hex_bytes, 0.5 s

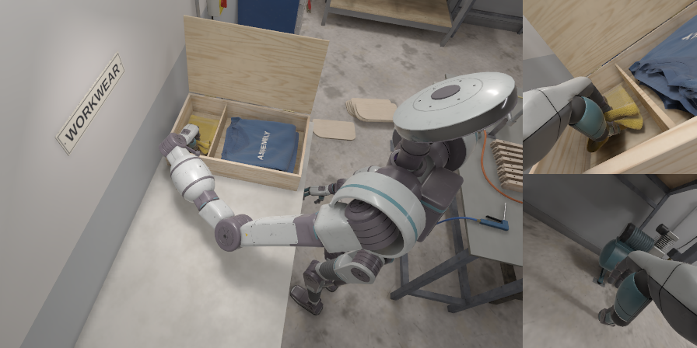R 420 1764 967, -19 98 4, -95 -20 26, 64, tips 21 16 153, 30 100 155, 5 101 155. L -237 1230 963, 5 96 26, -18 27 -95, 4, tips 27 -39 155, 30 -65 155, 8 -63 154. Base. Camera 2146, 5 84 54, 100 -6 0

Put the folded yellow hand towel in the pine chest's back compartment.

80080080080080080076B8008008008008008008008008007FE8558377897FF7FBFEF800800800800800800800800800800800800
